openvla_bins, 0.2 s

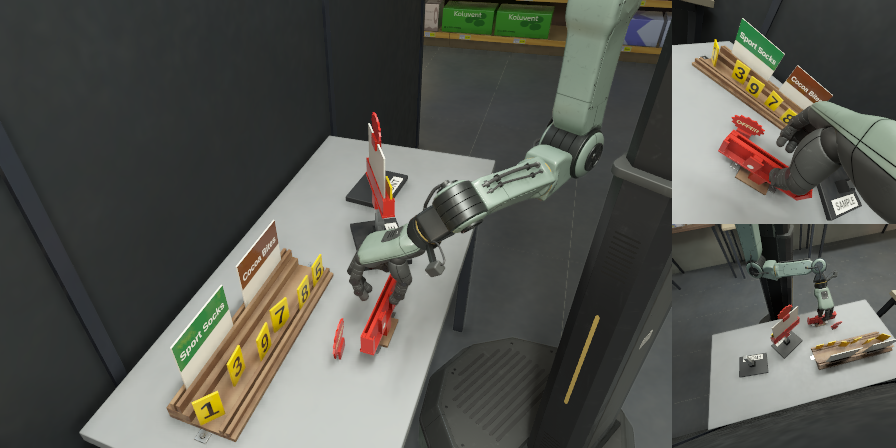R 86 135 1010, 3 78 63, -93 -22 31, 38, tips 19 28 149, 31 85 150, 8 85 150, -14 49 79. Base. Camera 843, -6 -79 -62

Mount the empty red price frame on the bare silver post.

129 135 134 128 128 128 75 128 131 128 128 126 128 128 125 128 128 128 128 128 128 128
